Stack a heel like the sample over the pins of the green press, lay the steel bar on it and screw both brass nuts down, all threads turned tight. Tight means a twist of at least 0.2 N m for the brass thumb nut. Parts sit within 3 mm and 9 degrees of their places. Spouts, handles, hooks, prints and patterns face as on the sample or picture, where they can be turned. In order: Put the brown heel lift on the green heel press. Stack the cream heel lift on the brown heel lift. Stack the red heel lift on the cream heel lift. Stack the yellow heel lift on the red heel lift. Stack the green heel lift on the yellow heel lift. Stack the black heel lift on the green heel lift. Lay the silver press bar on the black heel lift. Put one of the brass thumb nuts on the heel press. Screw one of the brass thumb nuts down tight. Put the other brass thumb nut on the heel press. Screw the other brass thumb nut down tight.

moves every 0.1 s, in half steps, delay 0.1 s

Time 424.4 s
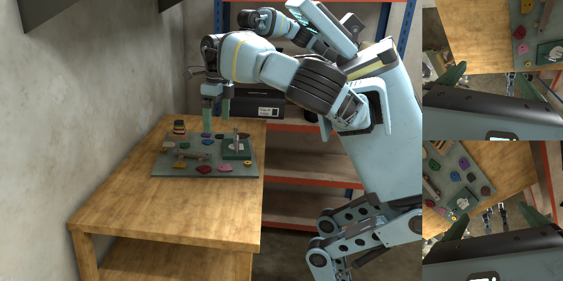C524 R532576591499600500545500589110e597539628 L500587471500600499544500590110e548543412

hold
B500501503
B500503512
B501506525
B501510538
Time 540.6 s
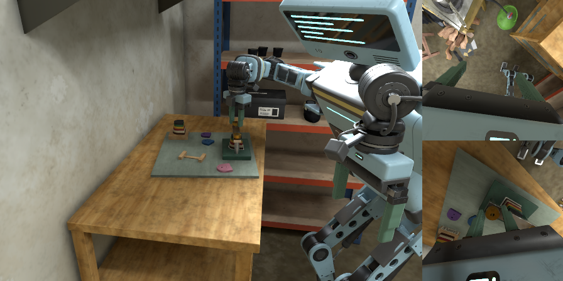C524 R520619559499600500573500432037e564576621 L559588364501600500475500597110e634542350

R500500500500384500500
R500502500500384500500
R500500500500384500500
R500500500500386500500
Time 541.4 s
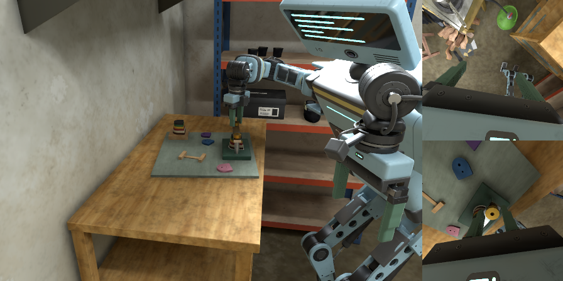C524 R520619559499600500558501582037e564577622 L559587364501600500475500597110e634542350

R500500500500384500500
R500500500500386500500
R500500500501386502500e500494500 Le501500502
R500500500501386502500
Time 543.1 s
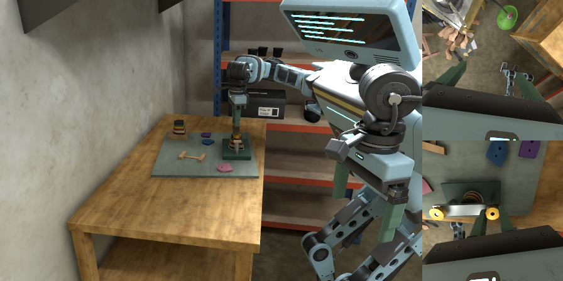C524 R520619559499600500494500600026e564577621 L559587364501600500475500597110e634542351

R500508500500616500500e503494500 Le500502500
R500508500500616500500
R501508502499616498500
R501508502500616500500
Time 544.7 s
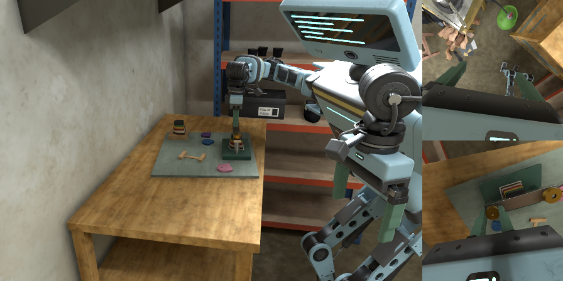C524 R520620559500600500479500402026e564577621 L559587364501600500475500597110e634542351

R503508500500616500500e501496502
R503506500500616500500e501496502
R502506499500616500500
R502504499500616500500
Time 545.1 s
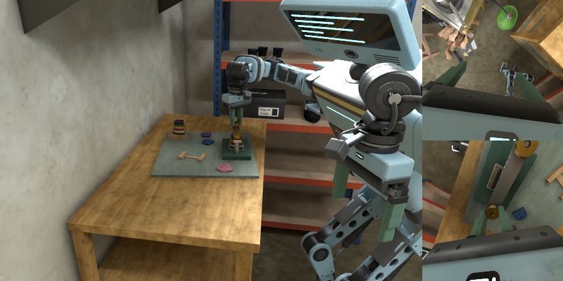C524 R520620559499600499412499452026e564577622 L559587364501600500475500597110e634542351

R502502499500616500500
R502502499500582500500
R500500500500536500510
hold
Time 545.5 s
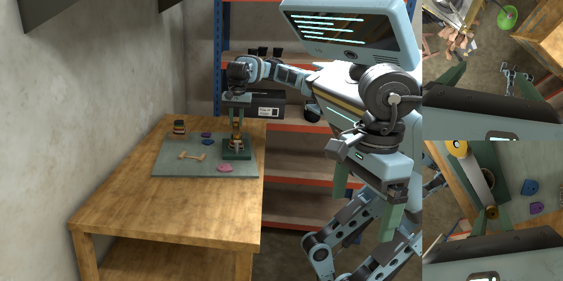C524 R520620559499600500403499526026e564577622 L559587364501600500475500597110e634542351

R500500500
hold
hold
R500500500500452500500
R500500500500406500500e500494500 Le500500500
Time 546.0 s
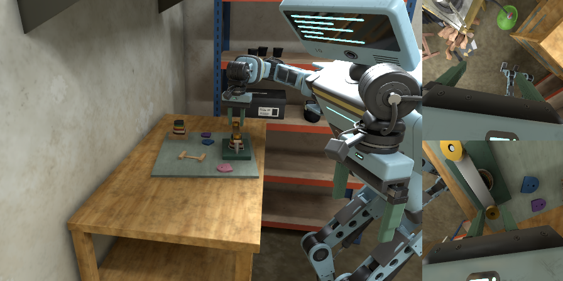C524 R520620559499600500404499530036e564577622 L559587364501600500475500597110e634542351

R500500500500386500500
R500498500500384500500
R500500500500384500500
R500500500500386500500
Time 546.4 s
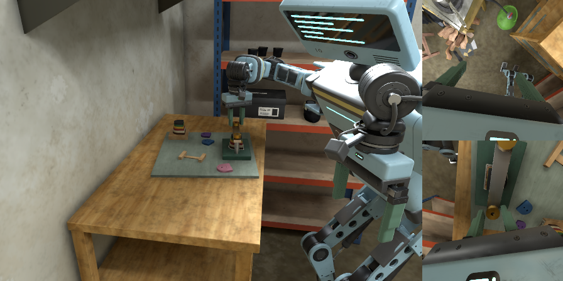C524 R520620559500600500411499455036e564577622 L559587364501600500475500597110e634542351

R500500500500386500500
R500500500500384500500
R500502500500384500500e501494502 Le500500500
R500500500500384500500
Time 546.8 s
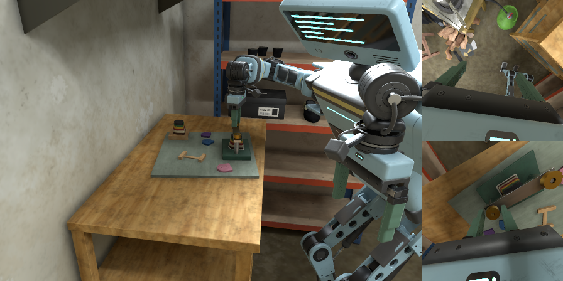C524 R520620559500600499464499407036e564577621 L559587364501600500475500597110e634542351

R500498500500384500500
R500500500500384500500
R500500500498384501500
R500502500500384500500
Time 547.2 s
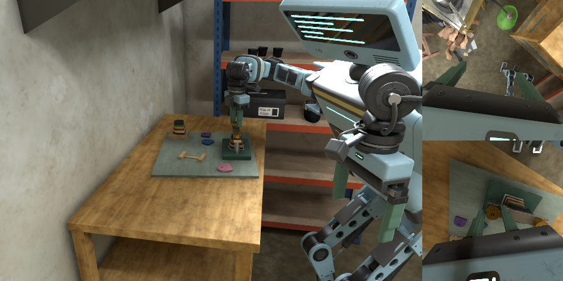C524 R520620559500600500557500418036e564577621 L559587364501600500475500597110e634542351

R500500500500386500500
R500500500500386500500
R500500500500384500500e503494500 Le500500500
R500500500500384500500
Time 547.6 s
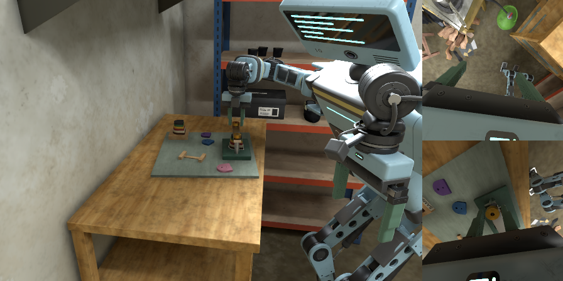C524 R520620559500600500599500488036e564577621 L559587364501600500475500597110e634542351

R500498500500384500500
R500500500500384500500
R500502500500384500500
R500500500500386500500
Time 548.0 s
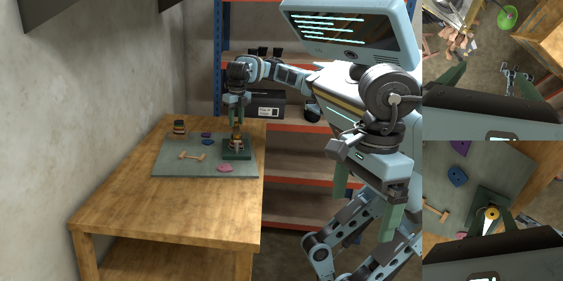C524 R520620559500600500574500567036e564577621 L559587364501600500475500597110e634542351

R500500500500386500500
R500500500500384500500
R500500500500384500500e500496500
R500500500500384500500 Le499504498
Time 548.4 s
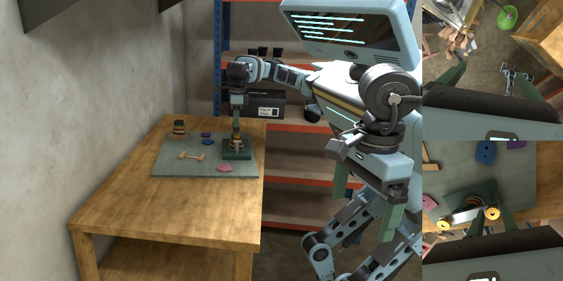C524 R520620559499600500509500600036e564578621 L559587364501600500475500597110e634542351

R500500500500386500500
R500500500500418500500
R500498500500464500484
hold
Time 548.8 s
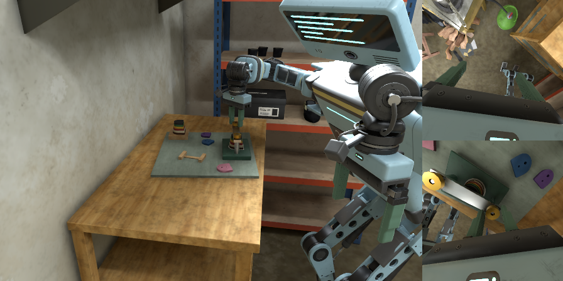C524 R520620559499600499429500571036e564578621 L559588364501600500475500597110e634542350

R500502500
hold
hold
hold
R500504500500548500500e501494502
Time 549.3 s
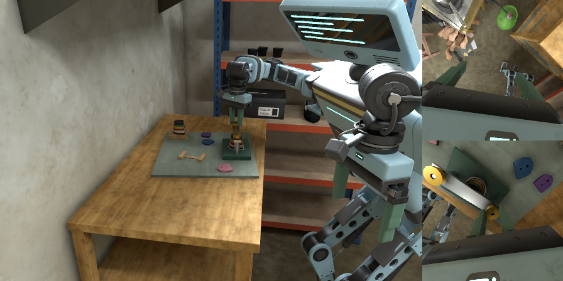C524 R520619559500600500427500568028e564578621 L559587364501600500475500597110e634542350

R500504500500594500500
R500506500500614500500
R500508500500616500500
R500508500500616500500
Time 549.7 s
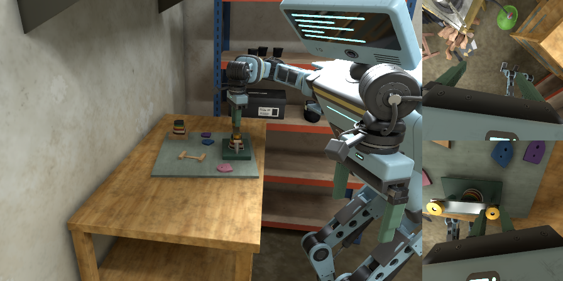C524 R520620559499600500483500599028e564577621 L559588364501600500475500597110e634542350

R500508500500616500500
R500508500500618500500
R500508500500618500500e501494502 Le501500502
R501508502500616500500
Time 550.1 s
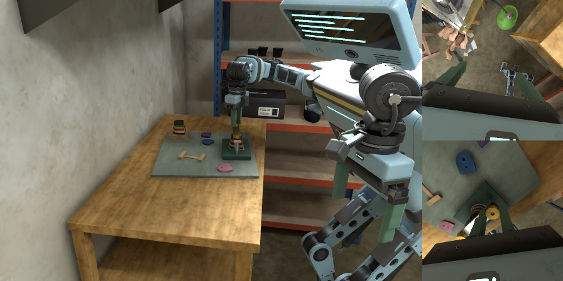C524 R520620559499600500564501577028e564578621 L559588364501600500475500597110e634542350

R501508502500616500500
R501508502500616500500
R501508502500616500500
R501508502500616500500
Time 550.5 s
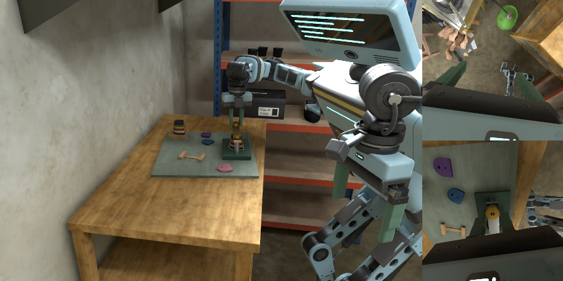C524 R520620559499600500600501503028e564577621 L559587364501600500475500597110e634542350

R501508502500618500500
R501508502500618500500
R501508502500616500500e504496502 Le500502500
R501508502500616500500e505494504
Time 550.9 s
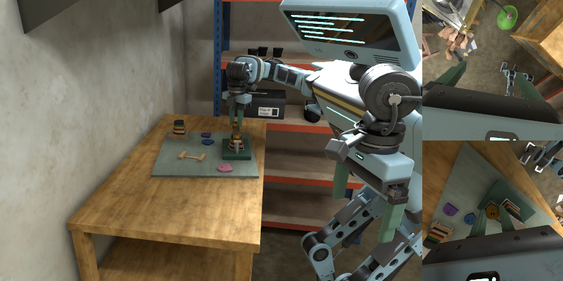C524 R520620559500600500568500426028e564577621 L559588364501600500475500597110e634542351

R501508502500616500500
R501508502498616501500
R503508500498616501500
R503508500500618500500
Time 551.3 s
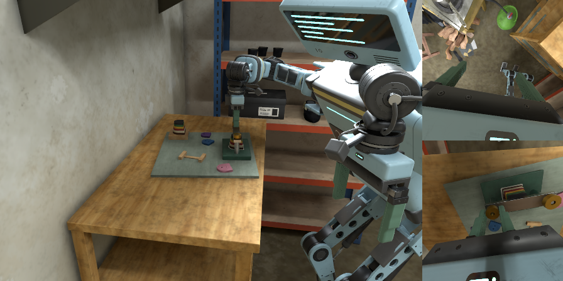C524 R520620559499600500489500401028e564577621 L559587364501600500475500597110e634542351

R503508500499618498500
R503508500499616498500
R503508500499616498500
R502506499497616500500e501496502
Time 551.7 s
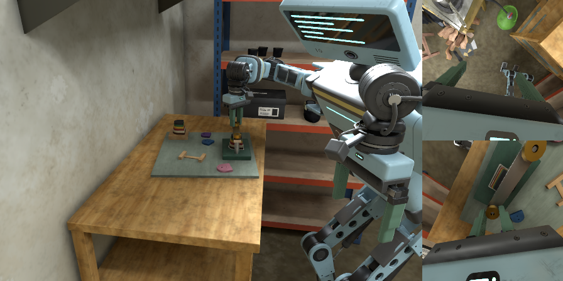C524 R520620559499600500418499443028e564577621 L559588364501600500475500597110e634542351

R502504499498616501500
R502504499498616501500
R500502500498582501500
R500502500498536501510
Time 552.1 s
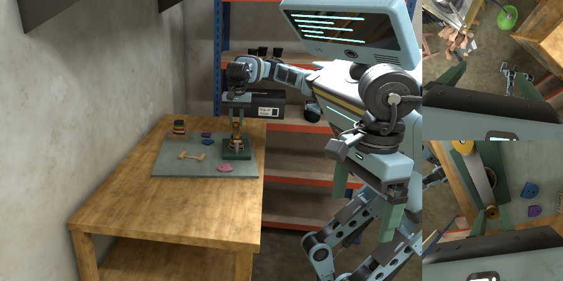C524 R520620559500600500402500522028e564577621 L559588364501600500475500597110e634542350

R500502500498510501509
hold
hold
hold
hold
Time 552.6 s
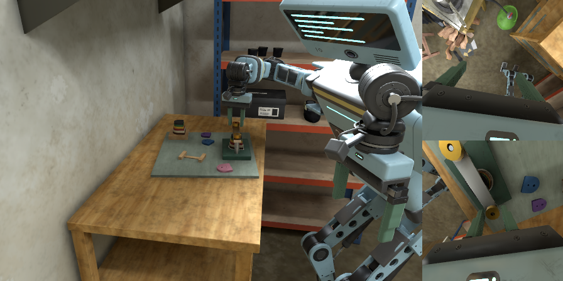C524 R520620559499600500405499530037e564577622 L559587364501600500475500597110e634542350

R500498500500452500500
R500498500500404500500
R500500500500386500500
R500502500500386500500e500494500 Le501500502
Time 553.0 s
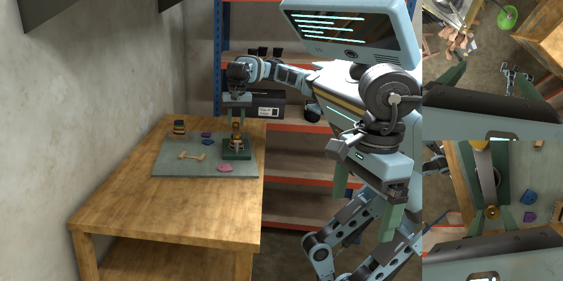C524 R520620559499600499400499496037e564577622 L559587364501600500475500597110e634542350

R500500500500384500500
R500498500500384500500
R500500500500384500500
R500500500500384500500
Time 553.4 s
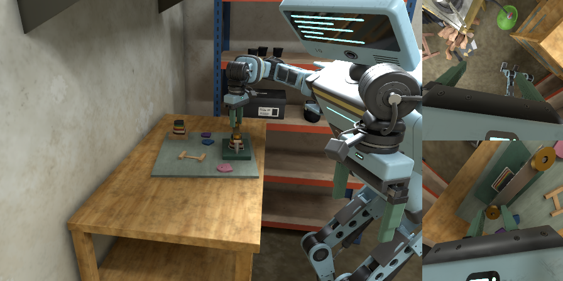C524 R520620559500600500446500416037e564577622 L559587364501600500475500597110e634542351

R500500500501384502500
R500500500500386500500
R500500500500386500500
R500500500500384500500e501496502
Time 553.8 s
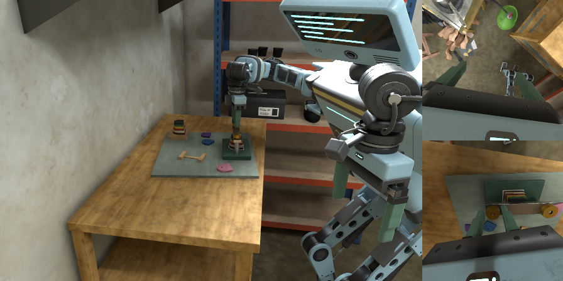C524 R520620559500600500527500404037e564577621 L559587364501600500475500597110e634542351

R500500500500384500500 Le498506497
R500500500500384500500
R500502500500384500500
R500500500500384500500e503494500 Le501498502
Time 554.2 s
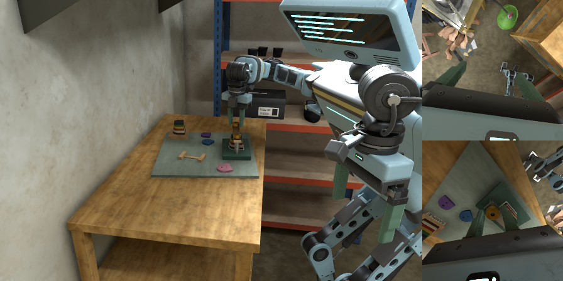C524 R520620559500600500591500458037e564577621 L559588364501600500475501597110e634543350

R500500500500384500500
R500498500500386500500
R500500500500386500500
R500502500500384500500
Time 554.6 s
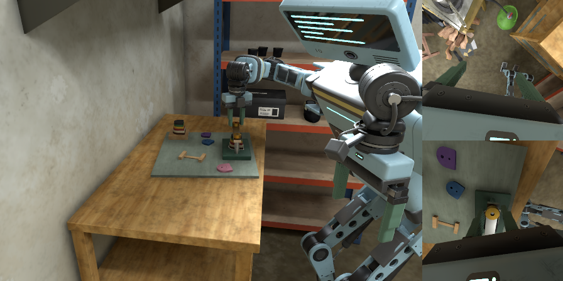C524 R520620559499600500592501540037e564577621 L559587364501600500475500597110e634542350

R500500500500384500500
R500500500500384500500
R500500500500384500500
R500500500500384500500e501496502
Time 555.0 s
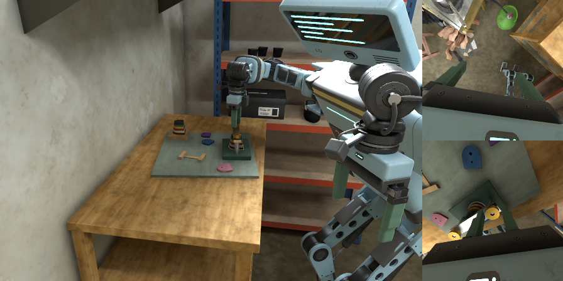C524 R520620559499600500539501592037e564577622 L559587364501600500475500597110e634542350

R500500500500386500500
R500500500500386500500
R500502500500386500500
R500500500501418502500
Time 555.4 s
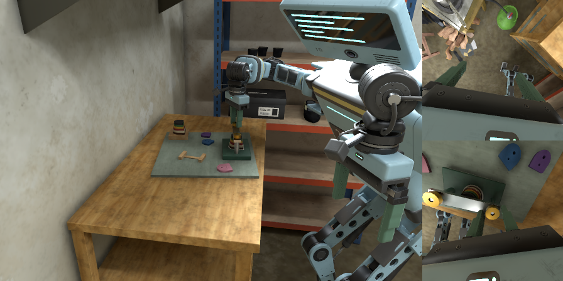C524 R520620559500600499448500585037e564577622 L559588364501600500475501597110e634542350

R500500500501464502483
R500500500500492500500
hold
hold
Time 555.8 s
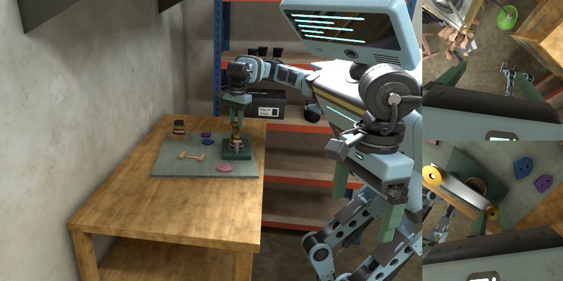C524 R520620559499600500427499568027e564578622 L559587364501600500475500597110e634542350

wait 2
R500502500500548500500
R500504500500594500500
R500504500499614498504e500494500 Le501500502
R500506500499616498500
